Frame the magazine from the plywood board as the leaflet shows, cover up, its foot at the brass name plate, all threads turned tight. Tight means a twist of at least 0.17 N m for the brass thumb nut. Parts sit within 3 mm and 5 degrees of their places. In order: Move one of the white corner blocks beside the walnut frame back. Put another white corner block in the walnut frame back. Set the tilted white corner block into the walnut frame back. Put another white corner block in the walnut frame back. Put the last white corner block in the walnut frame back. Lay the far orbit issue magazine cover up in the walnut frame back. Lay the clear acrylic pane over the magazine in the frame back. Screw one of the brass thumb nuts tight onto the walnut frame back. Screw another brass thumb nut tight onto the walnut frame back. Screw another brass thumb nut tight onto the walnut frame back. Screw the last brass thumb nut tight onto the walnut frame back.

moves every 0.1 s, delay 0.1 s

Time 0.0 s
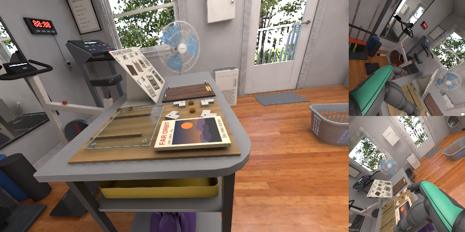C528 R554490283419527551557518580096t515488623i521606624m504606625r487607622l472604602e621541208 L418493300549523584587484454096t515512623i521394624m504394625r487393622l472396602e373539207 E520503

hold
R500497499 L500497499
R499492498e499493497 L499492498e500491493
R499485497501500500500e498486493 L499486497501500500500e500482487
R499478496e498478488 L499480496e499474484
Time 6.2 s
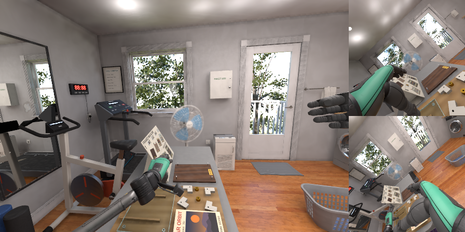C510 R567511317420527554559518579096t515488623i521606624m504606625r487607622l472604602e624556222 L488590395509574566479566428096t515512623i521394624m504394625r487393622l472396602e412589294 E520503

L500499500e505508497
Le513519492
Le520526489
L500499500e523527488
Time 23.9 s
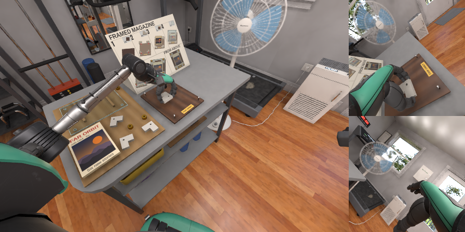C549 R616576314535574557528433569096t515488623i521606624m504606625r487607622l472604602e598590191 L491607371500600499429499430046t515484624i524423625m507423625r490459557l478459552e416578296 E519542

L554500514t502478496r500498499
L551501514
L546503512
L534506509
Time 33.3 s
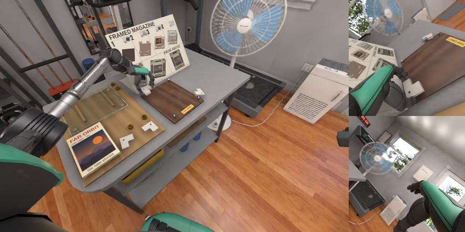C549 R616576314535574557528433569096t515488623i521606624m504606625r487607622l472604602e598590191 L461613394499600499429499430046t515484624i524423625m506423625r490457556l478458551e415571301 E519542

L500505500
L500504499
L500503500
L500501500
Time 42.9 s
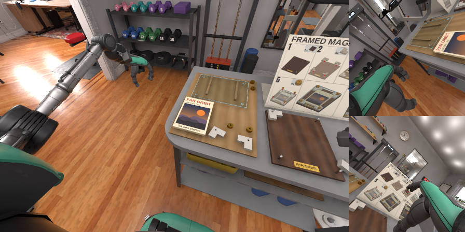C549 R616576314535574557528433569096t515488623i524605624m506606625r490540571l479538565e598590191 L462598389499600499429498430057t515489624i524417625m506417626r490460566l478461560e410568300 E519542

R503503498499500502500t500505501i500492501m500495500r500501496l500501497 L500497498502498500500
R508509494497501506500t500510501i500486501m500489500 L500493493506495499500
R514515490494503510500t500511501i500487500m500488500r500500498 L501488487510492498500
R518518487493504513500t500513500i500489500m500488500 L502485484513491497500
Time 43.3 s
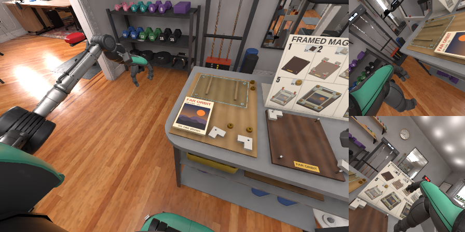C549 R618578313532577556531436570090t515493624i524596626m506601625r490541566l478539560e598589190 L462597388499600502431501428057t515489624i524417625m506417626r490460566l478461560e408568298 E519542

R519520487492504514500t500512500i500495500m500488500 L502483483514490496500
R519521487492504515500t500506500i500494500m500494500 L502484483514490496500
R520521487492504514500t500506500m500495500 L502484483514490496500
R520521487491504514500t500505500i500498500m500498500 L503485483514490495500
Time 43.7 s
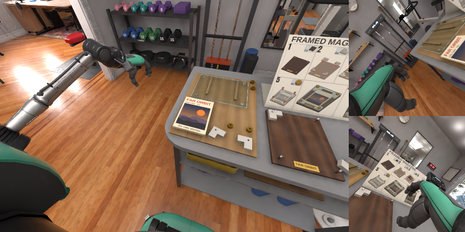C549 R625586307519587546546451574064t515507624i524586625m506586625r490540566l478539560e600586187 L462590382502598522442519421057t515489624i524417625m506417626r490460566l478461560e397568288 E519542

R520522487490504514500t501519499i499492500m500491499r500500498l501500498 L503485483513490494500
R520521487491504513500t500502500i500498500m500499500r500500499l501500500 L503485483513491494500
R520521487491505513500t499496500i500501500m500501500r500500501 L502484484513491493500
R520522487490505513500r500500501l500500501 L502484484514491493500
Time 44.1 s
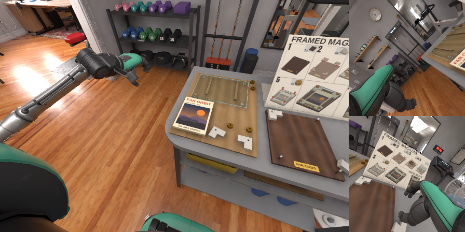C549 R632596301503594534557471576045t516519624i523579625m506580625r490540565l479539559e603583187 L463583376505591542456539419057t515489624i524417625m506417626r490460566l478461560e391568278 E519542

R519522487490505512500t500496500 L501485485513491493500
R518521488491504511500 L501486486512492493500
R515520491492503509500 L501488487511493493500
R510520494495502506500 L501491490509494494500
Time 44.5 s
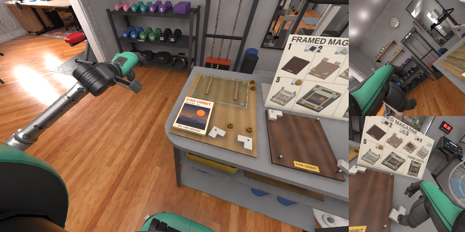C549 R640606295486597520566494575057t515511624i524582625m506583625r490540566l479539560e607580189 L464576370509579560472560425057t515489624i524417625m506417626r490460566l478461560e394581266 E519542

R505516497497502503500 L501494494506496496500
R501509498 L500497497
hold
hold
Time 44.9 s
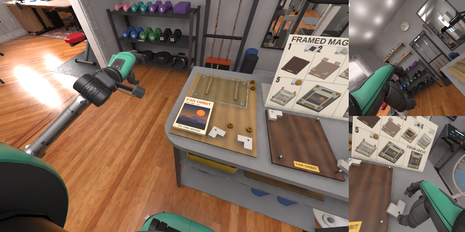C549 R642611294482597516568500573057t515511624i524582625m506583625r490540566l479539560e606581189 L464573368509574566479567428057t515489624i524417625m506417626r490460566l478461560e397585263 E519542

R500499500
hold
hold
R499508500503498503500
R498516500505497505500
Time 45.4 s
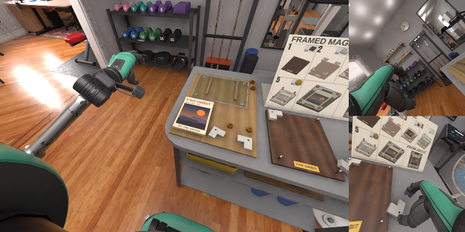C549 R642611294482597516568500574057t515511624i524582625m506583625r490540566l479539560e606581189 L464574368509574566479566428057t515489624i524417625m506417626r490460566l478461560e397585263 E519542

R498520499504498505500
R499518500503499503500
R499516500
R499512500
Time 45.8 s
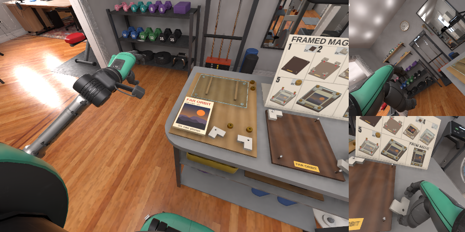C549 R641619294476595521566500576057t515511624i524582625m506583625r490540566l479539560e603584188 L464574368509574566479566428057t515489624i524417625m506417626r490460566l478461560e397585263 E519542

R500506500
hold
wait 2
R500501500
R500502500
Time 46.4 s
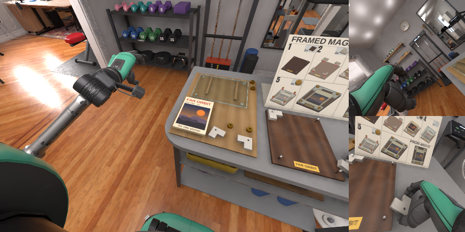C549 R641622294476595521566500575057t515511624i524582625m506583625r490540566l479539560e602585188 L464574368509574566479566428057t515489624i524417625m506417626r490460566l478461560e397585263 E519542

hold
hold
R500502499
R500503499
hold
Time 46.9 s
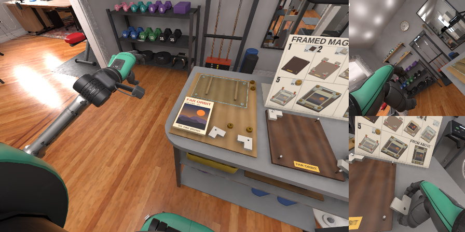C549 R641622294476595521566500576057t515511624i524582625m506583625r490540566l479539560e602585188 L464574368509574566479566428057t515489624i524417625m506417626r490460566l478461560e397585263 E519542

Rm500499501
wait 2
R501501500t500505500i500495500m500495500
R502499501
Rt500505500i500495500m499495500
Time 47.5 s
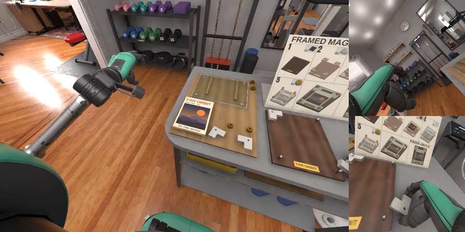C549 R641622294477595522566499575055t515512624i524581625m507582625r490540566l479539560e602585188 L464574368509574566479566428057t515489624i524417625m506417626r490460566l478461560e397585263 E519542

Rt500499500i500499500m500495500
Rt500504500i500498500m500498500 L500499500
Rt501513498i499494499m500495498r500500497l500500498
Rt501522496i499491499m499492498l501500497
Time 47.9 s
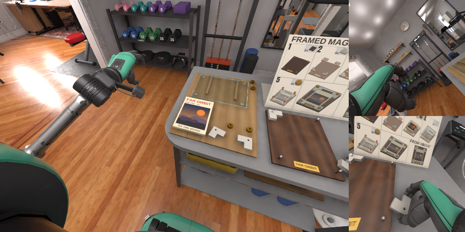C549 R641622294476595521566500576049t515514625i524578625m507578625r490540566l479539559e603585188 L464573368509574566479567428057t515489624i524417625m506417626r490460566l478461560e397585263 E519542

R500497500500499499500t501522496i499490499m499491498r500500497
R499487500499496497500t501522496i499488498m500489498r500500497l501501497
R498477500497492493500r500500497
R496471501496489491500r500500497l500500498e516481499
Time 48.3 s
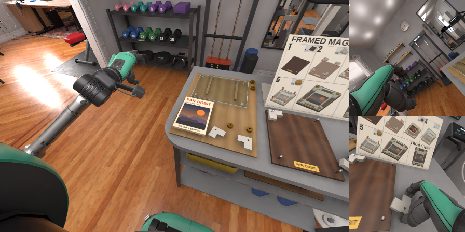C549 R641619294478596519563499578046t515516624i523577625m506578625r490540562l479540555e603584188 L464573368509574566479566428057t515489624i524417625m506417626r490460566l478461560e397585263 E519542

R492472501495487490500r500500497l500500498
R484482501494486490500
R476493500494486491500r500501498l500501498
R473500500494487492500
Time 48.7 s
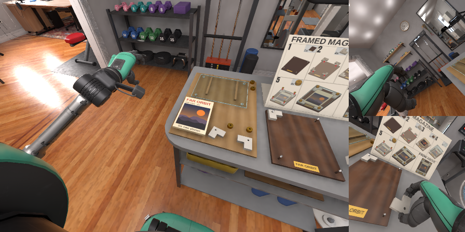C549 R636610294491599508545497589046t515516624i523577625m507577625r490540558l479540553e609576187 L464574368509574566479566428057t515489624i524417625m506417626r490460566l478461560e397585263 E519542

R475501500495488492500
R479501500496490494500r499501498l500501499
R484501500497493496500
R491501500498496498500
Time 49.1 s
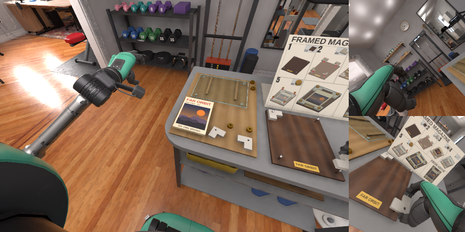C549 R628611294499600501532499595046t515516624i523577625m507577625r490541557l478541552e610574187 L464574368509574566479566428057t515489624i524417625m506417626r490460566l478461560e397585263 E519542

Rr500502499
hold
hold
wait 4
R499504499501501502500
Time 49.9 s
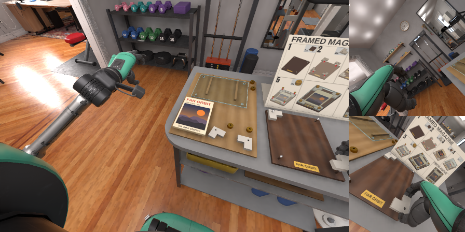C549 R626611294500600500530500595046t515516624i523577625m507577625r490543556l478542551e611574187 L464574368509574566479566428057t515489624i524417625m506417626r490460566l478461560e397585263 E519542

R498509499503502503500
R499510499
R500507499501501501500
R500505500
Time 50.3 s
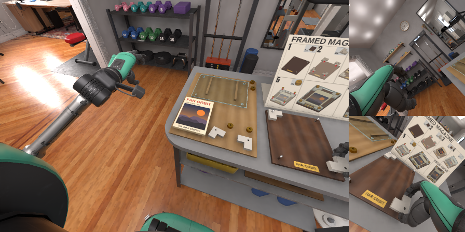C549 R626614294497600503532498595046t515516624i523577625m507577625r490543556l478542551e609576186 L464574368509574566479566428057t515489624i524417625m506417626r490460566l478461560e397585263 E519542

R500505500
R500503500
hold
hold
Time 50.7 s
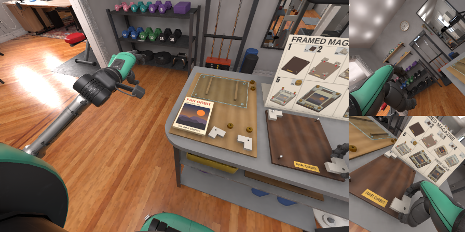C549 R626616294497600503532498595046t515516624i523577625m507577625r490543556l478542551e608576186 L464574368509574566479566428057t515489624i524417625m506417626r490460566l478461560e397585263 E519542

hold
R500501500
R501502500
R500502500
hold
R499500500
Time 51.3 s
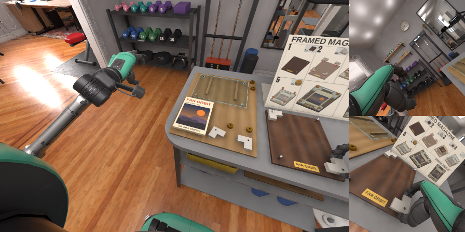C549 R626616294497600503532498595046t515516624i523577625m507577625r490543556l478542551e608577186 L464574368509574566479566428057t515489624i524417625m506417626r490460566l478461560e397585263 E519542

R499500499
R500500499
R501500500
R501502500
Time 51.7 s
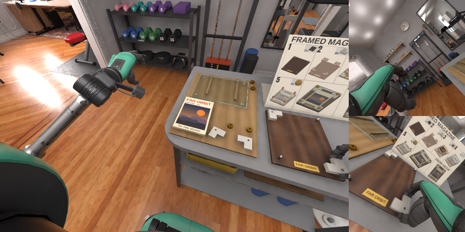C549 R626617293497600503532498595046t515516624i523577625m507577625r490543556l478542551e608577186 L464574368509574566479566428057t515489624i524417625m506417626r490460566l478461560e397585263 E519542

R500503500
R499502500
hold
hold
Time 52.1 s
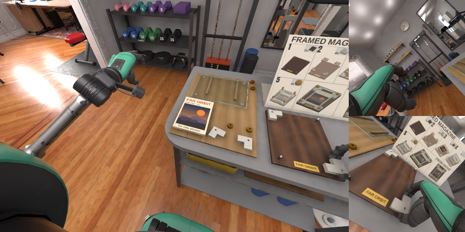C549 R626617294497600503532498595046t515516624i523577625m507577625r490543556l478542551e608577186 L464574368509574566479566428057t515489624i524417625m506417626r490460566l478461560e397585263 E519542

hold
R500503500
R500507500
R500508500
R500506500
